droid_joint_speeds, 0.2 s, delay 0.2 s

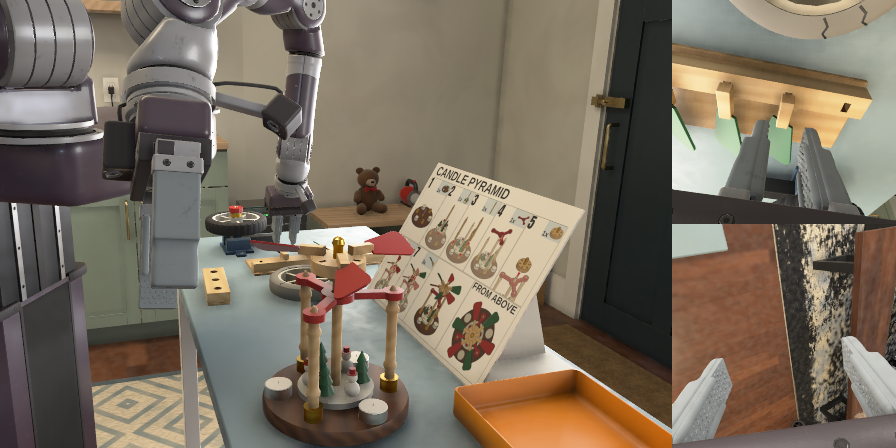R joints 32 -4 47 112 95 -18 17, 322 -438 305, 15 -47 -87, 49 -73 48, 94. L joints 56 43 47 99 47 -24 18, 169 467 76, -17 28 -95, -87 -50 1, 27. Torso joints 855. Base. Camera 512 -825 459, -17 95 -26, 98 18 2

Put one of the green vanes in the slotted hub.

[0.00, 0.00, 0.00, 0.00, 0.00, 0.00, 0.00, 0.00, 0.00, 0.06, 0.02, -0.06, -0.02, -0.01, 0.02, 0.72, -0.001, 0.000, 0.000, 0.00]
